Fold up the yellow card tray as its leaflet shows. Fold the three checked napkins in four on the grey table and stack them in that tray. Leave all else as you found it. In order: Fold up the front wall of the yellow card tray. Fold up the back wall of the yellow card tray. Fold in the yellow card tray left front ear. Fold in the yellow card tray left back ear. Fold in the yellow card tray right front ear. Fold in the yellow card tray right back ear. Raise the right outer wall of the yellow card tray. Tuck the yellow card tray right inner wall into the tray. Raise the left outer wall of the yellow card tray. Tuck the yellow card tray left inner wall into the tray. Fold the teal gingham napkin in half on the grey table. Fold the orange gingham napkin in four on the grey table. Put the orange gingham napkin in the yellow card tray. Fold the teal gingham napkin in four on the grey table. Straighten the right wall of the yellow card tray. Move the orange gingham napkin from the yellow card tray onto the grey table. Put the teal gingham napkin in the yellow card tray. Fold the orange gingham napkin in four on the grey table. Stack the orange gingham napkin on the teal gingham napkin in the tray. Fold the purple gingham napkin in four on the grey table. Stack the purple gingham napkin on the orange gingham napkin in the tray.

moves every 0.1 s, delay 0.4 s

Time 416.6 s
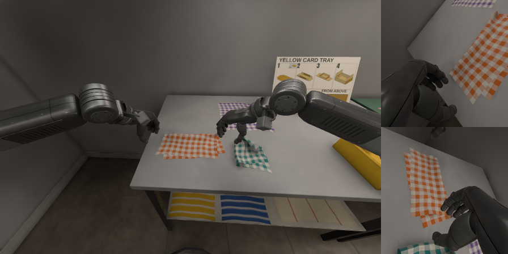C541 R529586330500600501421499561044t515517624i521576625m504576626r488577621l472578609e611551270 L455586334500600500461500408044t515483625i521423625m504424625r487423621l472421609e375545275 E503532

R494503498504511503500 L509504495505499498500
R493504499505513503500 L511505494506499498500
R492505499505514503500 L512506494507499498500
R492505499505514503500 L513506494507499498500
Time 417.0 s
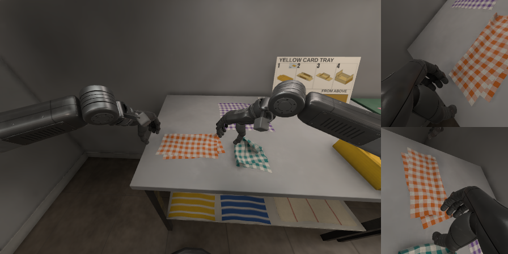C541 R529586330499600502424498565044t515517624i521576625m504576626r488577621l472578609e611551270 L456586334501600502461502408044t515483625i521423625m504424625r487423621l472421609e375545275 E503532

R492504499505513504500 L513506495507499497500
R492504499505513504500 L513506494507500497500
R492505498505514503500 L512506494507500497500
R492505498505514503500 L511506494506499497500
